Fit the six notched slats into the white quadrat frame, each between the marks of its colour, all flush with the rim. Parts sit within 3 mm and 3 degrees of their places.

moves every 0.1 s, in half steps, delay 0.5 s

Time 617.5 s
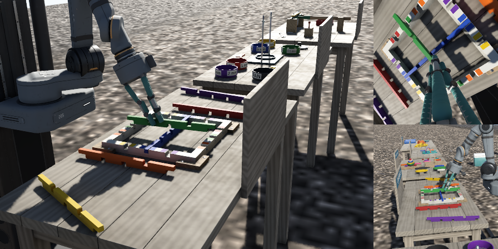C521 R474606545542589481459499409020e415499590

R500510500
R500510500
R500510500e507506501
R499510501
R497510503
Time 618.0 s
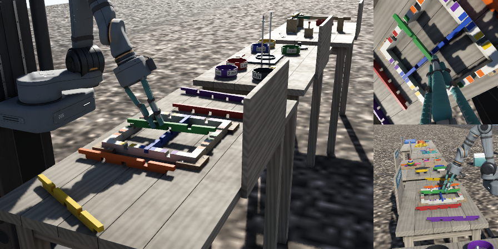C521 R474609545542589481459500409020e417499588

R500508500500500503500
R501510499
R501510499503500503500
R500508500
R500506500501500501500e503506500
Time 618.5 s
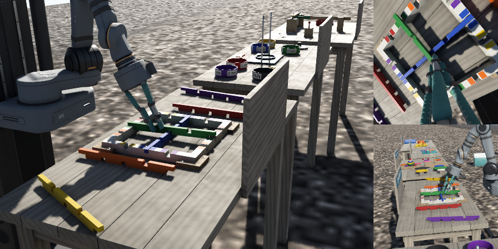C521 R474611545542589481459500409020e419500587

R500504500e500510506
Re499506504
hold
hold
R501502499499500501510
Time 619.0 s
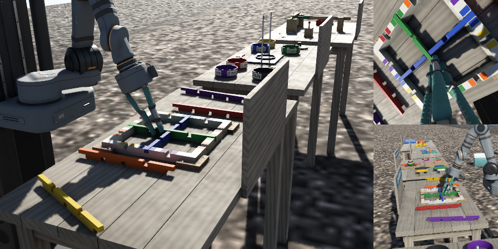C521 R474614545540590482459500409020e421501585

R501500499499500501505
hold
hold
hold
hold
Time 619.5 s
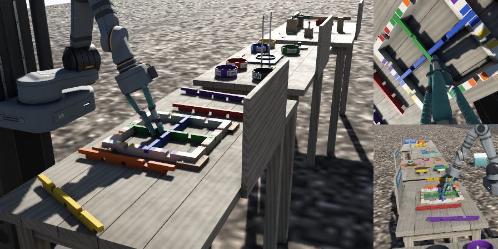C521 R474614545540590482459500409020e420502586

hold
R501472501501500499500
R499446496501502499507
R485444465501504501500
R472454429500508503500
R463468396500512503500
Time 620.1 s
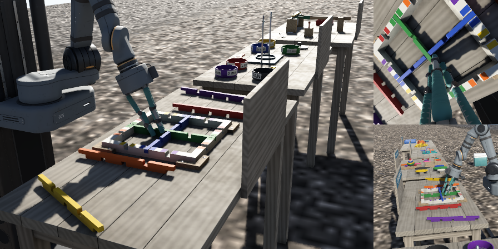C521 R474614544539590482459499409025e420502586

R456480381500514503500e516508451
R453486375497516503500
R452490379493518504500
R454494374489518503500
R456498375487518501500
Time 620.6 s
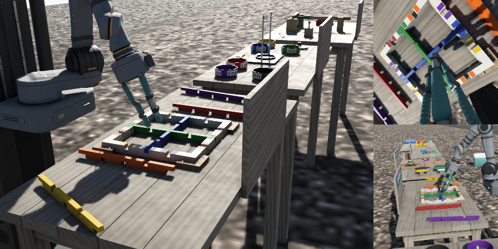C521 R470602535538590480456499410032e416499586

R453496375487518501500
R454498377492516500500
R454502374497516500500
R453504375500514500500
R456504378503514497500
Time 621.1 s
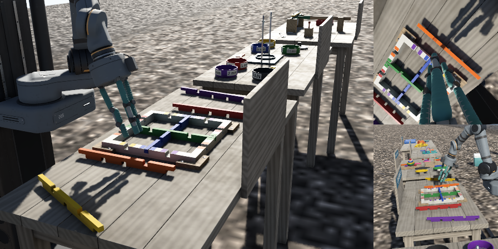C521 R458600501532590471443495418032e419502568

R457508379506514494500
R459514384509512494500
R461518395507510493500
R471520422503508494500
R481522449500506497500
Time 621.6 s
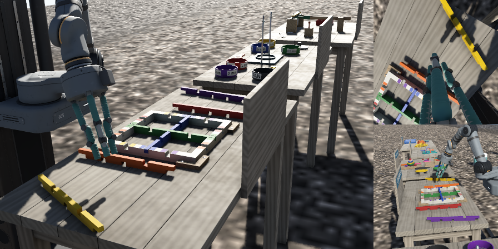C521 R446600468527590465432492427032e419507543

R495514477
hold
hold
hold
R503512500
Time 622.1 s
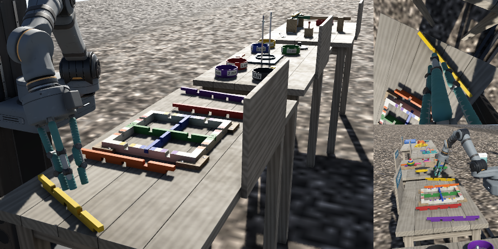C521 R436604441527591469425500434032e414516519

R504524499501500499497
R504532499
R501534499500498500495
R500528500
R500518503
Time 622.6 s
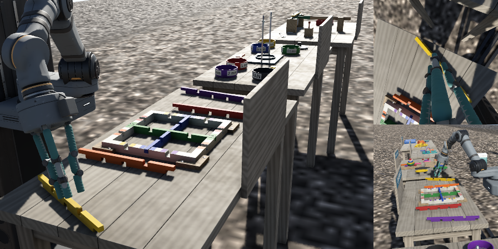C521 R435606439527591468424500435032e414517518

hold
hold
hold
R500500500500500500474
hold
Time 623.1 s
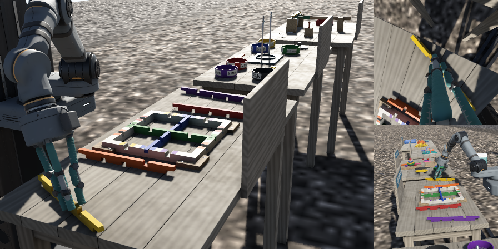C521 R436614439528591468425500434026e414520515

hold
R500502500
hold
hold
hold
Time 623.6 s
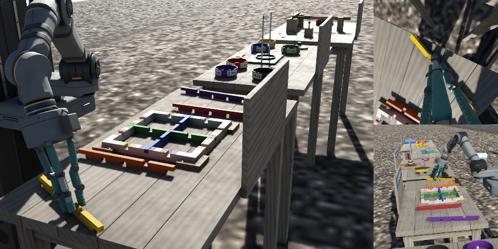C521 R436614439528591468425500434021e414520515

hold
R500470500
R503442506500498500500
R519440540500480500500
R538458578500460500500
R550472611501446501500
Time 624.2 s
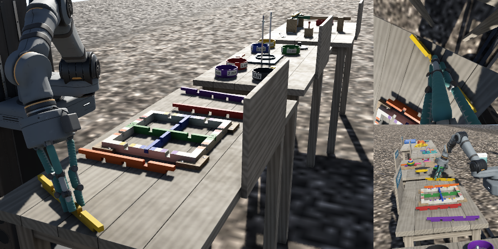C521 R436614440528591468425500434020e414520515

R555482628501438501500
R555490636501432501500
R554494638503430503500e516486557
R553496639503430503500
R550498642503432503500
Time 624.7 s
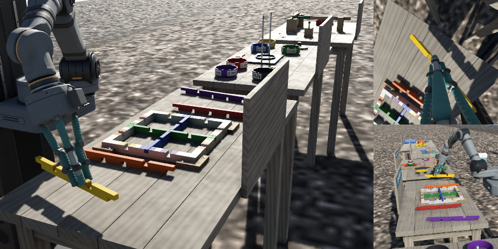C521 R442602454535591475443499418020e415512526

R547500642501432501500
R545502643501430501500
R543502643501430501500
R538504642503430503500
R536506639501432501500
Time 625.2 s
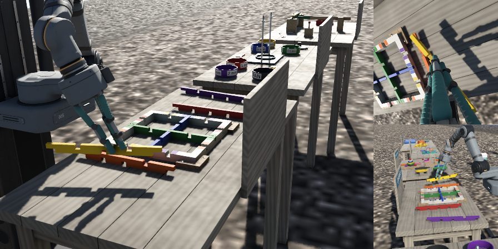C521 R456600491541591499502498400019e419506543

R536508636501432501500
R530512630501434501500
R526514618500440500500
R519518588500456500500
R512518555500472500500
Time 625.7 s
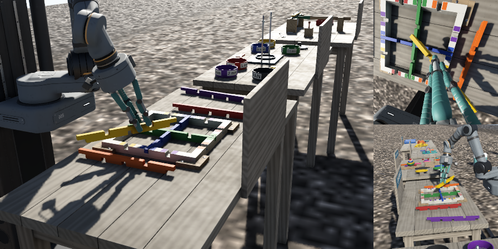C521 R467601528532592523561499420020e424503559

R505512526501486499500
hold
hold
hold
hold
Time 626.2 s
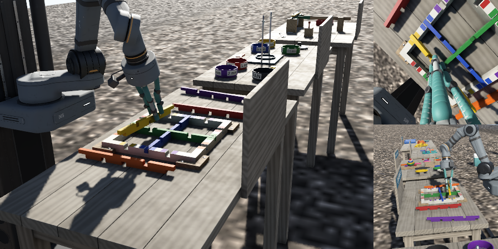C521 R473605555517592534590499457020e430504567

hold
R500502500
R500508500
R501510501
R500510500
R500510500
R500512500
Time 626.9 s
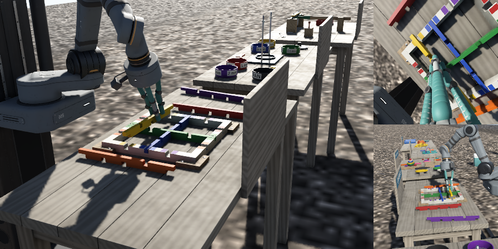C521 R473605556517592535591499459019e430504567

R500512500
R500510500
R500510500
R501510501
R501510501501500499500
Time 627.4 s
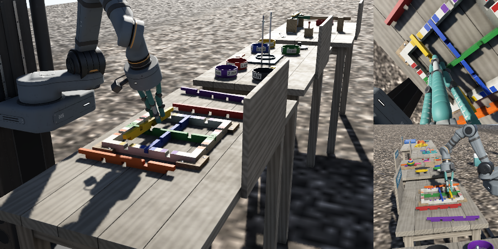C521 R473608556517592535591499459020e431504566

R500510500504500499500
R499510499
R499508499504500499500
R499508499
R499508499
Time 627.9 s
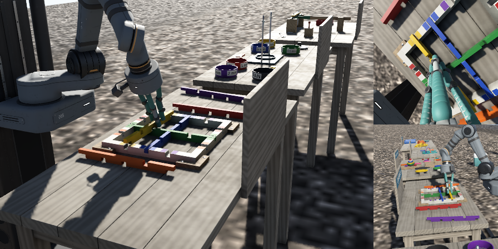C521 R474611556517592536591499459019e432505565

R500506500
hold
hold
R501502501500500500510
R501500501500500500505
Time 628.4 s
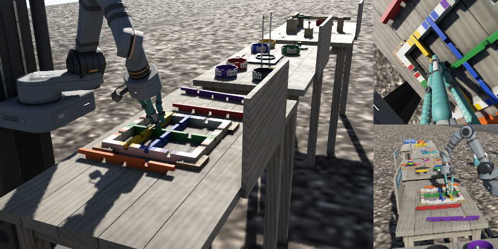C521 R473614556518590539591499459019e433507562

hold
hold
hold
hold
hold
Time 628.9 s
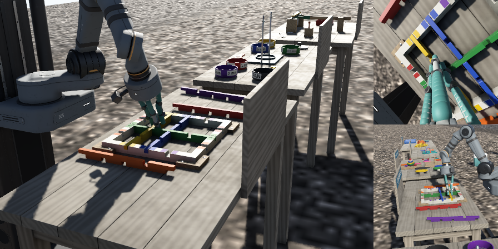C521 R473614556518590539591499459025e434507561

R499474499
R499448493497504500507
R495442463483526500500
R491452428469552500500
R487466398456576493500
R483480382452588485500
R480486377468590484500
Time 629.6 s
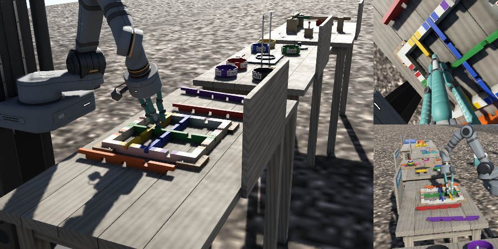C521 R473608556519591537590499457025e431505564

R478492375490588484500
R477502374514584489500
R476508381531580495500
R477514388540576498500
R481520398535570499500
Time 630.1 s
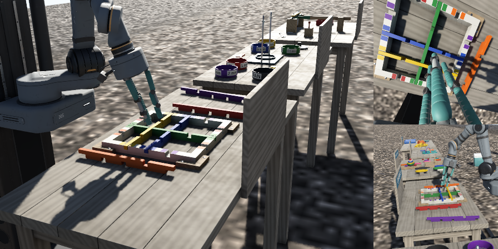C521 R470600530535593487544472415032e418500581

R487526424523554497500
R491528453509534497500
R496518482500516497500e503512489
Re501508504
hold
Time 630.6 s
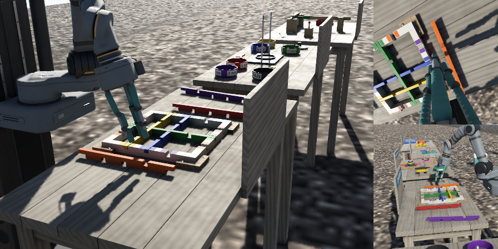C521 R464602499528595488473496404032e424504556

hold
R501512499
R503522500500500500497
R503528500
R501528501500500500495
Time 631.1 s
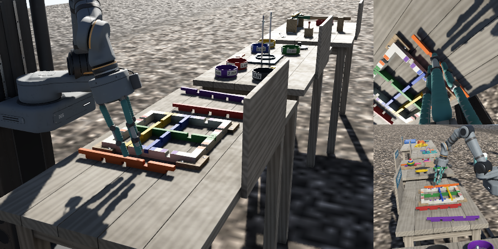C521 R463606492527595487458500409032e426507550

R501522501
R501514501
R499508501
hold
hold
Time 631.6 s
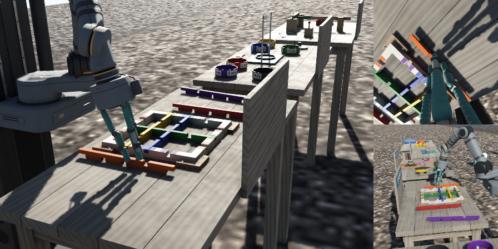C521 R463612492527595488458500409026e427509548

R501500499500500500474
hold
R500500500
hold
hold
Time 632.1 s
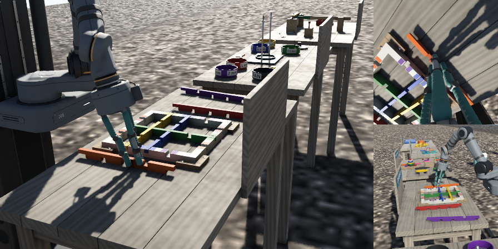C521 R463614492527595487458500409026e427509547

hold
hold
hold
R500470500
R504442504
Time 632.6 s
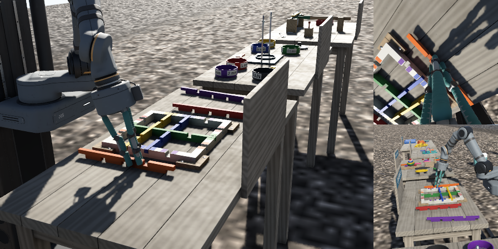C521 R463614492527595487458500409020e427509547

R517438526
R536450551501500501500
R556468574501500504500
R564486588501500504500
R569504593503500503500
R566514590
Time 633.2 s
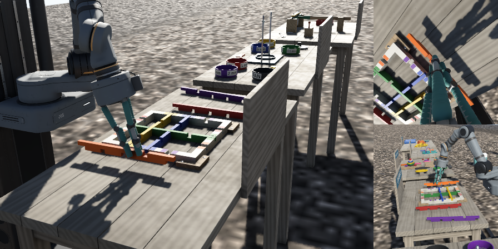C521 R464605494527595487458500409020e426506552

R549524567503498500500
R528526537503500500500
R511516514
hold
hold
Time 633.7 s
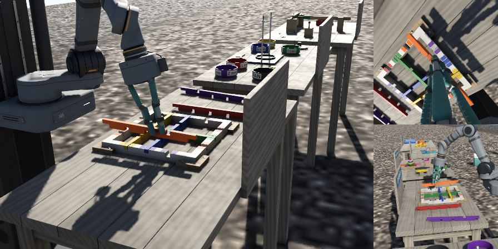C521 R481602517524596489458500409020e430504567

R499500499
hold
R500504500
R500508500
R500512500
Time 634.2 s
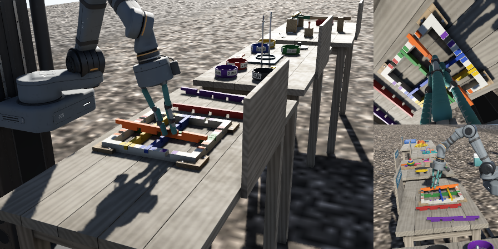C521 R485605522524596490458501409020e433505568

R500512500
R500510500
R500510500
R500510500
R501510499
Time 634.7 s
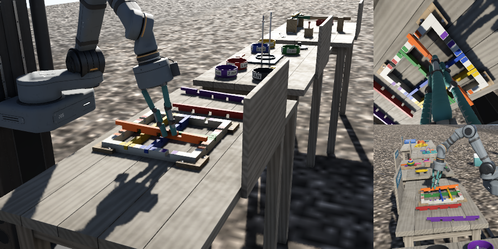C521 R485607522524596490458501409020e433506568

R501510499
R501512499
R500510500499498499500
R499510501497500497500
R499508501499500496500
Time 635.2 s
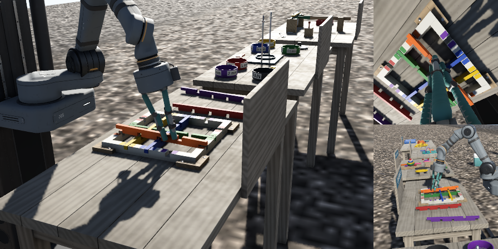C521 R485610522524596490458501409020e434507566

R500508500499500496500
R500508500
R499508501
hold
hold
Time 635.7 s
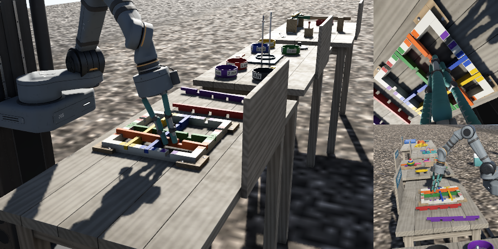C521 R485613522526596489458501409020e434507566

R500502500
hold
R500502500500500500510
R500502500500500500505
R500500500
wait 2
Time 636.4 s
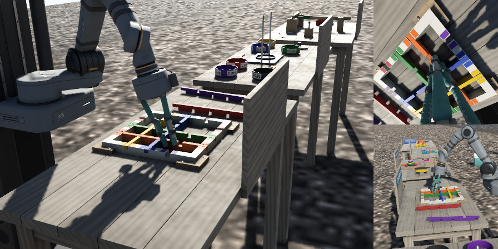C521 R485614522528595488459501409020e434507566

hold
hold
hold
R500476500
R501452504500500500507
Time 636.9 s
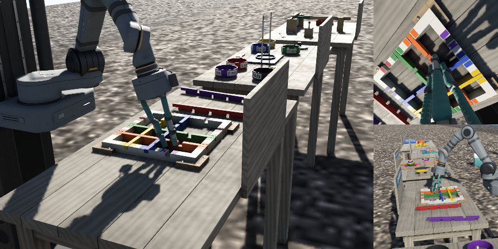C521 R485614522528595488459501409025e434507566

R508446534499500499500
R516456568497502494500
R522470596499504490500
R526480609499504487500
R529486615503502486500
R529488618509500486500
R529492618514500486500
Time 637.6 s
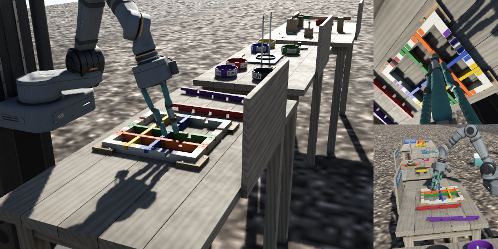C521 R487604529530595487458501409032e429503575

R529494618517500486500
R527496619518498490500
R527496619518498493500e490504535
R526498618517500494500e495506535
R526498618514502497500e501506535
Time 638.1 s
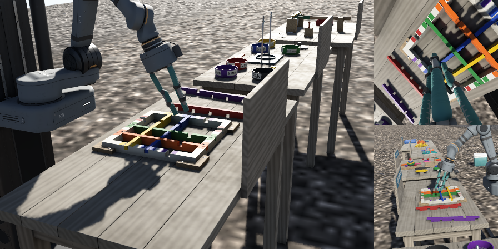C521 R494600560541591490456510411032e421501592

R527498616508502503500e508508540
R527502616501502504500
R526504618494504506500
R524504616487508507500
R524506613480510505500
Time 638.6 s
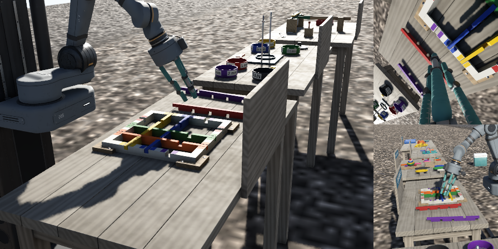C521 R501599592546589503457526414032e419501602

R526510612476510504500
R527512605475510503500
R525514596476510501500
R518518572484506498500
R512520547492502497500
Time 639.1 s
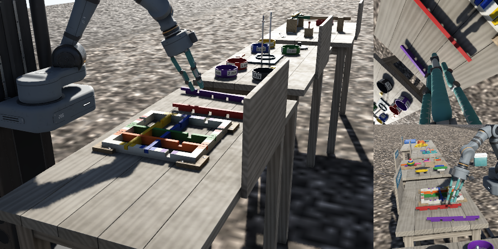C521 R507600623540591494451516414032e425507618

R505512520
R503504506
R501500499
hold
hold
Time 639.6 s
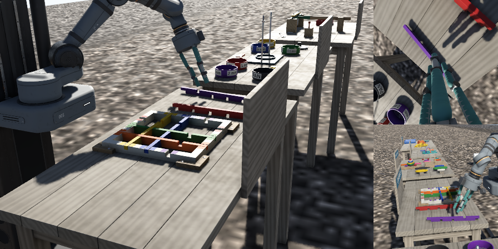C521 R512605645538589475445499416032e435520637

hold
R497512500
R496524501501500501497
R496534501
R500536500500500500494
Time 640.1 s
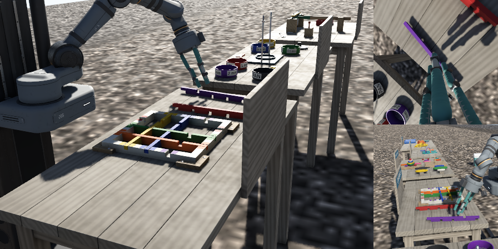C521 R513605646538589475446500416032e436521638

R500528500
R499518501
hold
R500502500
hold
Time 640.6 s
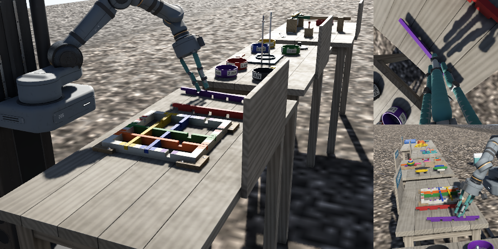C521 R512612646538589475445500416026e437523639

R501500499500500500475
hold
R500500500
hold
hold
hold
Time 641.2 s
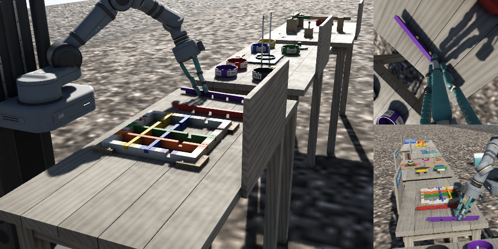C521 R512614646538589475446500416025e437523639

hold
hold
R500470500
R500442494500502500500
R495440466500514500500
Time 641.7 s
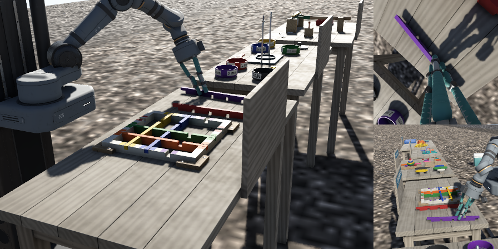C521 R512614646538589475446500416020e437523639

R489458435500528500500
R488476408500540500500
R485484394497544500500e506494469
R484490387497546500500e509498466
R484492387497548500500e514500463
R485496385497548500500
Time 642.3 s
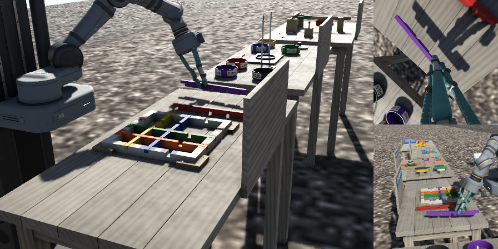C521 R511604641536589473440500420020e435518635

R487498384497548500500
R488500383499548499500
R490500381499548499500
R488502380497548500500
R488504380497546500500
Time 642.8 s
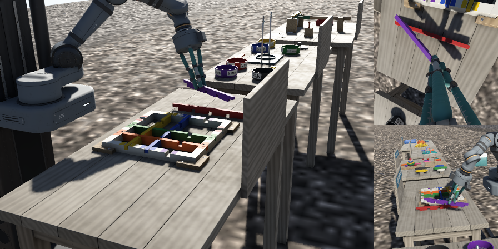C521 R508600612522589460412500452020e438517625

R490506378497546500500
R488506377499546501500
R490510381499544501500
R492514390497540500500
R494518417497530500500
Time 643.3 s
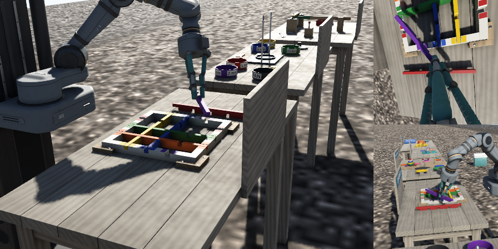C521 R504601580502588453400500495020e447519611

R495520446499520499500
R496512476
R499502493499502499500
hold
hold
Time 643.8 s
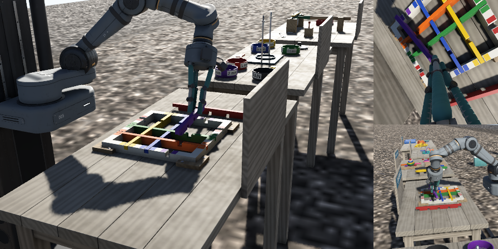C521 R502603549482587455406499535020e459525592

hold
R500504500e503510503
R500510500
R499512501
R499512501
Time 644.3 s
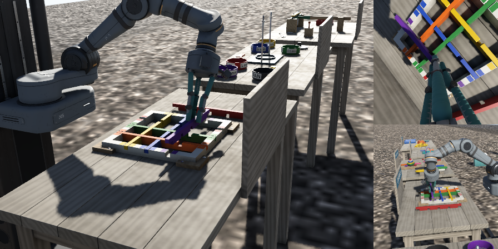C521 R501606544480587455409500541020e460526590

R501510501
R501510501
R500510500
R500510500
R501510501
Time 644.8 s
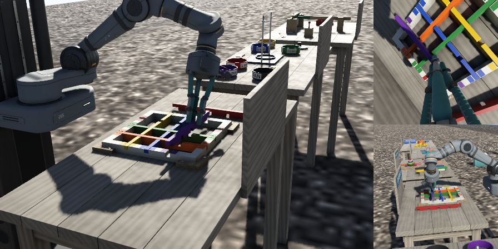C521 R501608544480587455409500541020e461528590

R501512501
R499510501503500500500
R500508500504500499500
R499508499504500499500
R499510499
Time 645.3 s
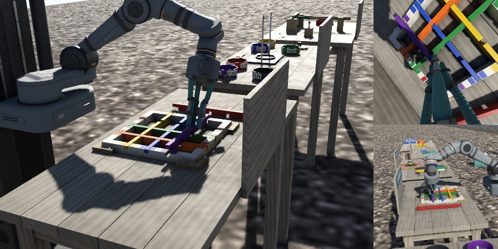C521 R501610544480587455409500541020e461529590

R500508500501500499500
R500506500
R500504500
hold
hold
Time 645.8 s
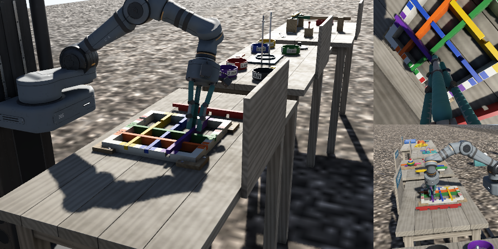C521 R501613544481589458409500541020e461529589

R500502500500500500510
R500500500500500500505
hold
hold
hold
hold
